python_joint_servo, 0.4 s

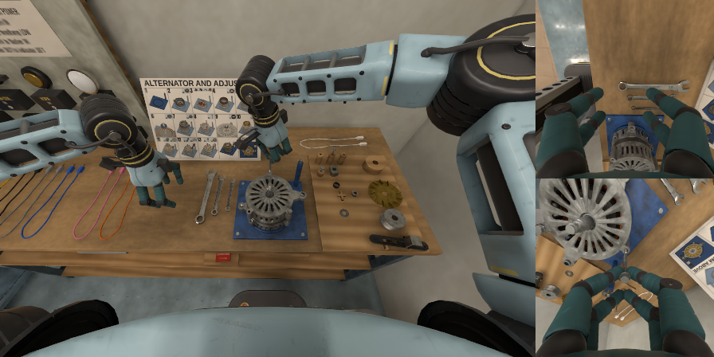R joints 113 8 -112 84 -75 82 -148, 490 -20 187, 11 -18 -98, 79 61 -2, 1, tips 19 -8 131, 19 9 130, -19 4 131, -19 -8 130. L joints 108 73 -108 128 -86 86 54, 379 260 164, 1 0 -100, 100 0 1, 55, tips 19 35 132, 19 -36 131, -19 -35 131, -19 35 131. Torso joints 740. Base. Head 0 54. Camera 127 2 578, 58 0 -81, 0 -100 0
right.servo_j([1.964, 0.136, -1.963, 1.461, -1.305, 1.432, -2.579])
right.gripper.move(0.001)
right.move_thumb(0.019, -0.008, 0.131)
right.move_index(0.019, 0.009, 0.130)
right.move_middle(-0.019, 0.004, 0.131)
right.move_ring(-0.019, -0.008, 0.130)
left.servo_j([1.888, 1.266, -1.879, 2.234, -1.506, 1.505, 0.948])
left.gripper.move(0.055)
left.move_thumb(0.019, 0.035, 0.132)
left.move_index(0.019, -0.036, 0.131)
left.move_middle(-0.019, -0.035, 0.131)
left.move_ring(-0.019, 0.035, 0.131)
torso.move(0.740)
base.move(0.000, 0.000, 0.000)
head.move(0.001, 0.950)

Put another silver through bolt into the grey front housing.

right.servo_j([1.954, 0.134, -1.969, 1.461, -1.314, 1.421, -2.575])
right.gripper.move(0.000)
right.move_thumb(0.019, -0.003, 0.129)
right.move_index(0.019, 0.003, 0.128)
right.move_middle(-0.019, -0.003, 0.128)
right.move_ring(-0.019, -0.001, 0.128)
left.move_thumb(0.019, 0.036, 0.131)
left.move_index(0.019, -0.035, 0.131)
left.move_ring(-0.019, 0.034, 0.131)
head.move(0.000, 0.950)
